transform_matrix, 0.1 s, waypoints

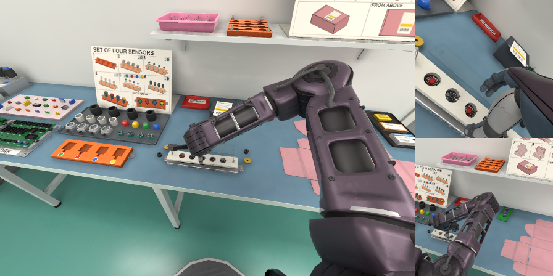R 483 -74 59, 0 -1 -100, 94 -35 0, 55, tips 13 6 104, 20 73 105, 6 73 105, -8 34 55, -18 32 49. Base. Head -12 46. Camera 130 -17 514, 68 -14 -72, -21 -98 0
matrix: 0.346 0.938 -0.001 0.483 0.938 -0.346 -0.006 -0.074 -0.006 0.001 -1.000 0.059; gripper: 0.055; thumb: 0.013 0.006 0.104; index: 0.020 0.073 0.105; middle: 0.006 0.073 0.105; ring: -0.008 0.034 0.055; little: -0.018 0.032 0.049
base: 0.000 0.000 0.000
head: -0.209 0.803

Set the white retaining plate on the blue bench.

matrix: 0.352 0.936 -0.003 0.483 0.936 -0.352 -0.003 -0.073 -0.004 -0.002 -1.000 0.036; gripper: 0.056; little: -0.017 0.032 0.049
head: -0.200 0.806
